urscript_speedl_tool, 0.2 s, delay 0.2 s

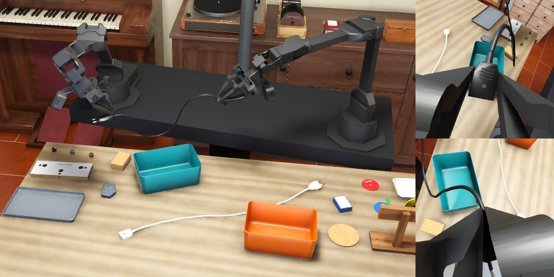R -259 836 1283, 59 81 -8, 26 -29 -92, 4. L 62 837 1375, -77 59 -24, -28 2 96, 24. Camera 1137, 1 58 81, 100 -2 0

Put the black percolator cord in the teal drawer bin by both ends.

speedl(in_tool([0.000, 0.000, 0.000, 0.01, 0.00, 0.02]), a=5) # right
rq_move(255) # right
speedl(in_tool([0.002, -0.001, 0.001, 0.00, 0.00, 0.00]), a=5) # left
rq_move(202) # left
